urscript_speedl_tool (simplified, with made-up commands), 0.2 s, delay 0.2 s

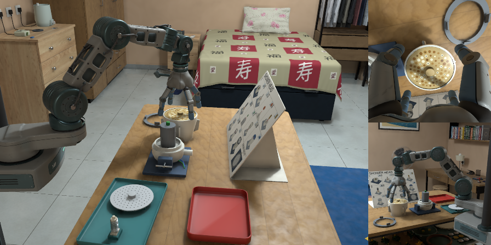R -9 547 1344, 0 100 0, 87 0 49, 157, tips 0 -88 158, 88 0 158, 0 88 158, -88 0 158. Base. Camera 675, 0 41 91, 100 -1 0

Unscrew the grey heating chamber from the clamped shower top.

speedl(in_tool([0.000, 0.000, 0.000, 0.00, 0.00, 0.00]), a=5)
rq_move(5)
set_thumb([0.000, 0.000, 0.000])
set_index([0.000, 0.000, 0.000])
set_middle([0.000, 0.000, 0.000])
set_ring([0.000, 0.000, 0.000])
set_base([0.000, 0.000, 0.00])
